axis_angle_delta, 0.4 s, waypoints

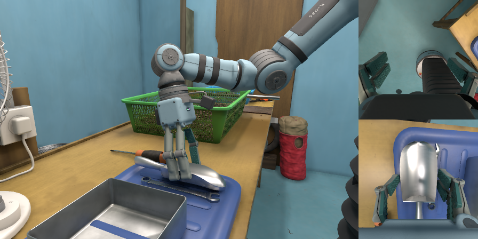R 396 -323 55, -10 29 -95, 70 70 14, 82. L 552 212 200, 0 0 -100, 0 -100 0, 120. Camera 571 84 269, -34 -91 -24, -93 36 -1

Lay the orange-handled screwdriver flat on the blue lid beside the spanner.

right position: 0.2 -2.3 3.7; rotation: 0.21 -0.97 -0.15 3.9; gripper: 6.0
left position: 0.0 0.0 0.0
